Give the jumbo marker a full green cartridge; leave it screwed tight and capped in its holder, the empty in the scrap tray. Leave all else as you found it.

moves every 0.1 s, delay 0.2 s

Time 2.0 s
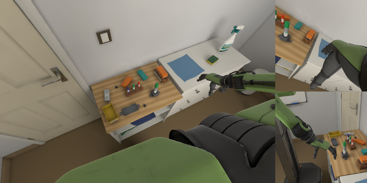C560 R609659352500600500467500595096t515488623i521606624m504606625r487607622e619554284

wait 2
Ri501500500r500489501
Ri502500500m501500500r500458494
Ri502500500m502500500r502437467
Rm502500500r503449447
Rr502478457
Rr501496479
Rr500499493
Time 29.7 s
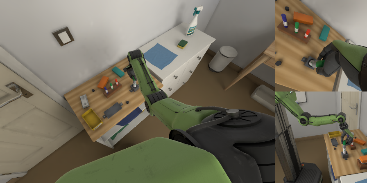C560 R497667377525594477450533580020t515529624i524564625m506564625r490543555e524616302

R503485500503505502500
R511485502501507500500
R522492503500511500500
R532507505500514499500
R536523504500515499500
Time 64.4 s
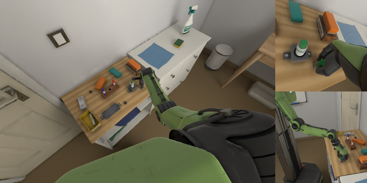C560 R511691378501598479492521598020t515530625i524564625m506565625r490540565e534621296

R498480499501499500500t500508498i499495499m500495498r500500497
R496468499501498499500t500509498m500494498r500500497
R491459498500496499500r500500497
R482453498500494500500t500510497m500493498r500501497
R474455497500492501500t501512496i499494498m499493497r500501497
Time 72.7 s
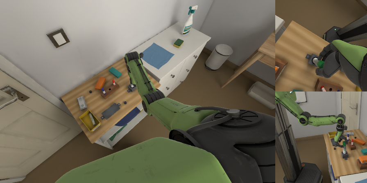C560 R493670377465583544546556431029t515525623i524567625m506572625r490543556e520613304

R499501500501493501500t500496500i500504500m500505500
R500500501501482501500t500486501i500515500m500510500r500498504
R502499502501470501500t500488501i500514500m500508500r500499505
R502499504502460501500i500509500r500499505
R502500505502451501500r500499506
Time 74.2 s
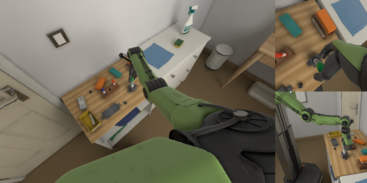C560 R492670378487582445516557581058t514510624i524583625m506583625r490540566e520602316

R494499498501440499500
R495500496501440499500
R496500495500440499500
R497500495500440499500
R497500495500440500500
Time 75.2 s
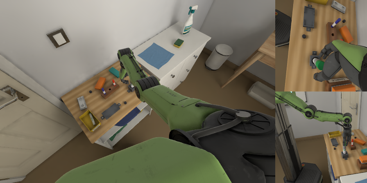C560 R491670377551583523424556467058t514510624i524583625m506583625r490540566e512603313

R506500497500441502500m500495500
R506500499500447501500t500504500m500498500r500500499
R505500500500455501500t500501500m500499500r499500500
R504500501501465501500t500505500i500497500m500497500r500500499
R503500501501474501500t500499500i500499500m500499500r500500501
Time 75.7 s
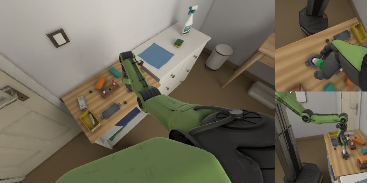C560 R492670376507584554485554417047t515516624i524578625m506578625r490540566e515610306

R502500501500485500500
Ri500501500m500501500
Rm500501500
hold
Rt500504500i500496500m500496500
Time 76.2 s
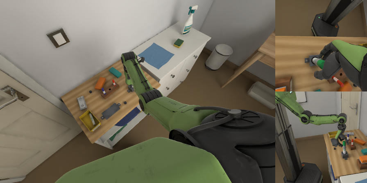C560 R492670376492584554506555416047t515516624i524577625m506578625r490540567e517611305

R500500498500502500500t500505500m500495500
R499500497500504500500i500496500m500495500
R499500498500505500500t500504500i500496500m500495500
R499499500500505500500t500504500i500496500m500495500
R499499501500505500500i500496500m500495500
R499499501500506500500t500504500i500496500m500499500
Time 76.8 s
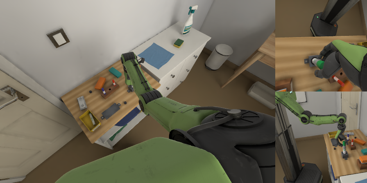C560 R492670376496584555501555416035t515521624i524572625m506571625r490540567e516612305

R499500501500512500500t500504500i500496500
R498500501500520499500t500499500i500501500m500499499
R498501502500530499500t500503500i499499500m500495499r500500499
R497501503500538499500t501509498i499496499m500493498r500500497
R497500504500547498500t501516496i499493498m500491497
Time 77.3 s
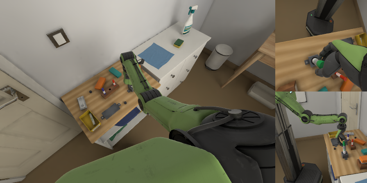C560 R492670376510584554481554418032t515523624i524569625m506570625r490540567e515610307

R497501505500554498500i499493498r500500497
R498501506501558498500t500512497m500490496r500500497
R500501506501558499500m500489497r500500497
R502501507501558499500r500500497
R504501507501558499500t500510498r500501497
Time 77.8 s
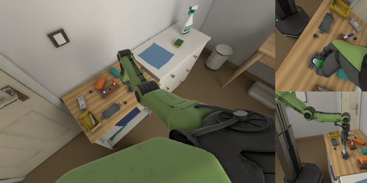C560 R491670376550583523425556465027t516527623i524568625m506571625r490540562e512602314

R505501507500559499500r500501497
R506501506500559500500r500501497
R507501505500558500500r500501498
R508501504499558500500
R508501502499559500500r500501499
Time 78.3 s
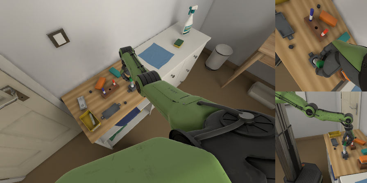C560 R491670377545583468433555549028t516527623i524568625m506570625r490541557e514597318

R508501501498558501500r500501499
R507502499498558501500m500490497
R506502497497559501500m500489497
R505502496497559501500t500511498
R503502495496558501500t499511498
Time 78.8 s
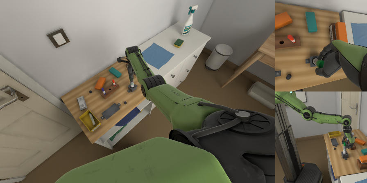C560 R492670378492584446509555583028t516527623i524568625m506570625r490543556e520604314

R501501494496558501500
R499501493496558501500
R497501493496558501500m500489496
R495501493497558501500
R494501493497558501500
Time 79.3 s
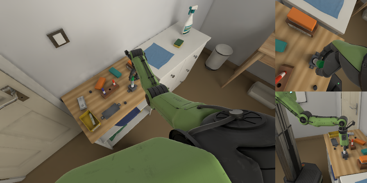C560 R494670378446581479575558531028t515526624i524568625m506570626r490543556e524611308

R493501493497557501500
R492501494497551500500t501512497
R492501496498544500500
R492501497499535500500
R493501498500526501500t500509498i499496499m500492498
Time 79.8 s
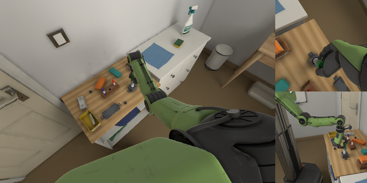C560 R494670378452582530566557451029t515525624i524568625m506570625r490543556e521613305

R494501498501516501500t500503500i500499500m500497500
R495501498501509501500t500499500i500501500m500501500
R496502499501505501500t500498500i500502500m500502500
R497502499t500497500i500503500m500504500
R499501499501493501500t500497500i500504500m500505500
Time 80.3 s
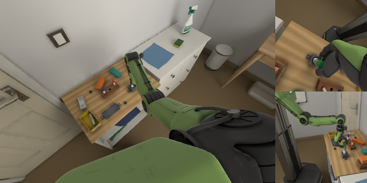C560 R493670377466583544545556431031t515523624i524569625m506571625r490543556e519613305

R500500500501481501500t501488500i500514500m500511500r500498504
R502500502501470501500t501487500i499514500r500497506
R502499504502461501500t500491500i500509500r500498508
R502499505502451501500t500497500
R501500506503444500500r500500504
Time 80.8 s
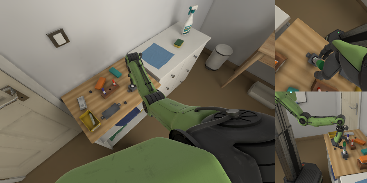C560 R493671377453582533563558448057t515511624i524583625m506582625r490540560e521614304

R500500506503441500500
R499500505502440500500
R498499505502440500500
R497500505502440500500
R496500504502439500500
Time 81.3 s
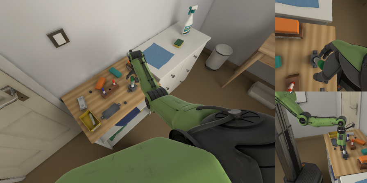C560 R492670377445581479575559529059t515510624i524584625m506583625r490540566e523609310

R495499503502439500500
R494499501502440500500
R494499500502441499500
R494500499501440499500
R494500498501440499500
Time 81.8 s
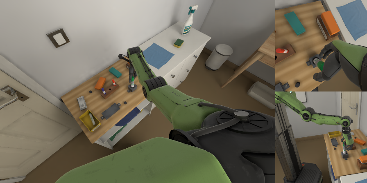C560 R492670378493583444507556582059t515510624i524584625m506583625r490540566e519600317

R495500497501440499500
R496500495500440499500
R497499495500440499500
R498500494500440500500
R500501494500440500500
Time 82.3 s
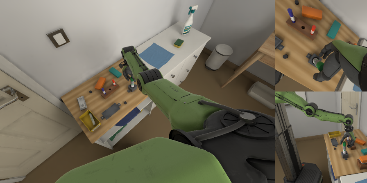C560 R492670377547583470431556545059t515510624i524584625m506583625r490540566e513595319

R501500494499440500500
R502500494499440501500
R503500495500440501500t500505500i500495500m500496500
R505500496500440501500t500506500i500494500m500495500
R506500498500441501500t500501500i500499500m500499500
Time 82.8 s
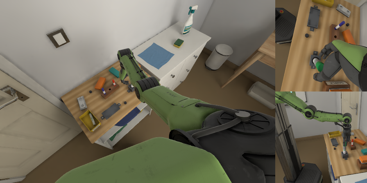C560 R492670376548583528428555459059t515510624i524584625m506583625r490540566e513605311

R506500499500447501500t500505500i499498500m500498500
R505500500500455501500t500502500i500499500
R504500500501464501500t500505500i500497500m500497500
R503500501501474501500t500499500i500500501m499500500
R502500501500486500500t500499500i500499500m500499500
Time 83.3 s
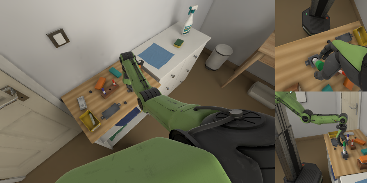C560 R492670376503584555490555417048t515516624i524579625m506579625r490540566e516611305

R501500501500495500500
hold
hold
R501499500500502500500t500504500i500496500m500496500
R502499500500504500500t500505500m500495500
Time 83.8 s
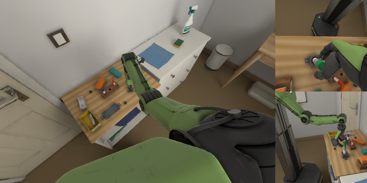C560 R492670376492583555505555417047t515516624i524577625m506577625r490540566e517612305

R501499501500505500500i500496500m500495500
R500499501500505500500t500504500i500496500m500495500
R499499501500505500500t500503500i500496500m500495500
R499500501499506500500t500503500i500496500m500498500
R499500502500512499500t500503500i500496500m500501500
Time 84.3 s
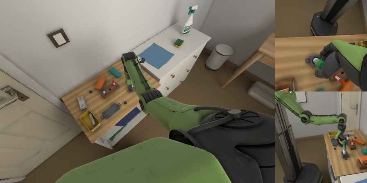C560 R493670377497583555499555417035t515521624i524572625m506571625r490540566e517611305

R498500502500520499500t500499500i500496500
R497500502500530499500t500503500i500499500m500496499
R496500503500539499500t501508498i499497499m500494498r500500498
R495501503500549499500t501510498m500493498r500500497
R495501503500556498500t501510498i499496499
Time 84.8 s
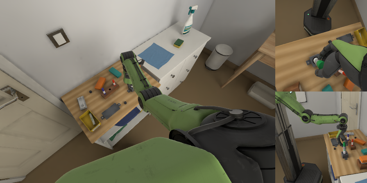C560 R493670377518584552470555422033t515522624i524569625m507572625r490540566e514608309

R497501504501559499500i499495499m500492498r500501498
R499501504501559499500t500510499i499494499m499491498r500501498
R501501504501560499500t500510498i499493499m499490498r500501498
R502501504501560499500t501512497m500490497
R503501505501560500500t501513497i499493498m500489497r500500499
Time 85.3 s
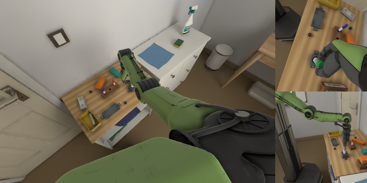C560 R492670377555583511419556484030t515525624i524569625m506572626r490541562e513599316

R505501504500560500500t501513497i499492498m500489496r500500499
R506501504500560500500t501514497m500488496
R507501503499560501500t501515497i498491498m500487496r500501499
R507501502499560501500t501516496
R507501500498560501500t502517496i498490497m500486495r500500499
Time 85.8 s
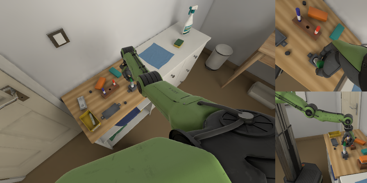C560 R492670377534583457448555565029t515526623i524568625m506571626r490541560e516599318

R506501499498559501500t502518495r500500499
R505501498497559501500t502518495i499489497m500485494r500500499
R503501497496560501500t502519494m499484494
R502501496496559501500t503520495i498488497m499483494r500500499
R500501495496552501500t503520494
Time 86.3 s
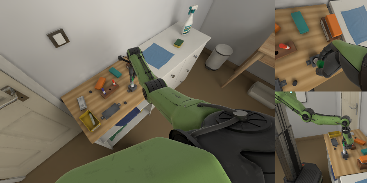C560 R492670377475583450532556576028t515527623i524568625m506572626r490542558e522607312

R498501494496545501500t503521494i498487496m500482493r500501499
R496501494497536501500t504522493m500481493r500501499
R495501494497526501500t505523493i498486496r500501499
R493501495497514501500m498480492r500500499
Rt508523493i497488496
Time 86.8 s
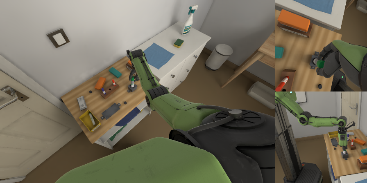C560 R493670378444581483577558527026t512528623i525566625m508572626r490543557e524611308

R492501495498501501500r500500499
Rt510524492
hold
Rt508518495i498491497m499484494
R493502495497502500500t502506499i499497499m500494498
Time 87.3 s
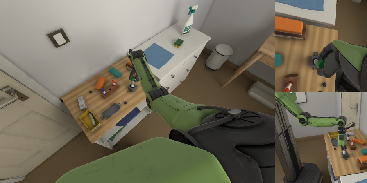C560 R494670378443581487579558521025t511528623i524565625m506572626r490543556e524611308

R495502495497504500500t499499500i500501500m500501500
R495501496t500498500i500502500m500503500
R495499497t500498500i500503500m500506501
R495493498t500497500i500504500m500506500
R496485499t502486501i500515500m500511500r500498504
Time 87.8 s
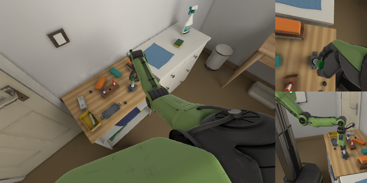C560 R494670378443581488579558517031t511525623i524568625m507573626r490543556e524611308

R497475499t503480501i500524499m500515499r500499505
R499466499501500500500t503483501i499520500r500499505
R501463496506497502500t502490500i499508500r500499506
R503463492511494503500m500501500r500499505
R504467487514492504500t501499500r500499504
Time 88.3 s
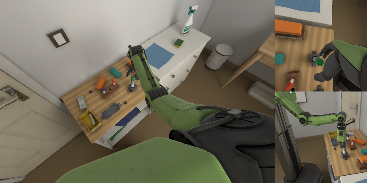C560 R493658377442581489579559518071t514506624i524593625m507590625r490541561e524613306

R504471485515492504500i500499500
R503476484515492503500
R503479484514492503500
R504482485514493502500
R504484486515493502500
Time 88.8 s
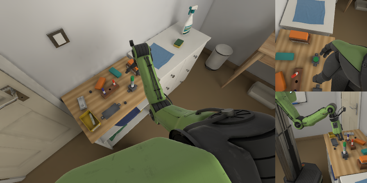C560 R495643371439579502572555543072t515504624i524591625m507590625r490540566e529622293

R503488488514493501500
R502492491511494501500
R500496495506497501500
hold
R499501500500500500500
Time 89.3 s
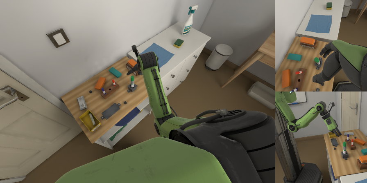C560 R497636365436576513564544563072t515504624i524591625m507590625r490540566e533627283

hold
hold
hold
hold
hold
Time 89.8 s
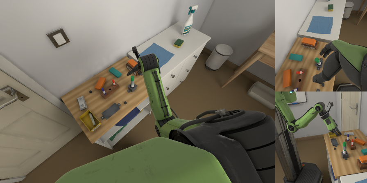C560 R497636365436576513564543563072t515504624i524591625m507590625r490540566e533627282

hold
hold
hold
hold
hold
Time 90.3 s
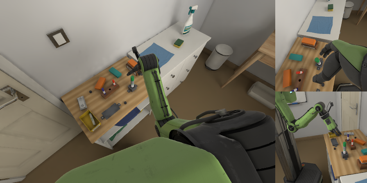C560 R497636365436576513564544563072t515504624i524591625m507590625r490540566e533627282

hold
hold
hold
hold
hold
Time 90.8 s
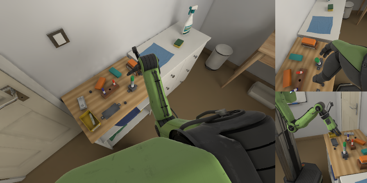C560 R497636365436576513564544563072t515504624i524591625m507590625r490540566e533627282

done
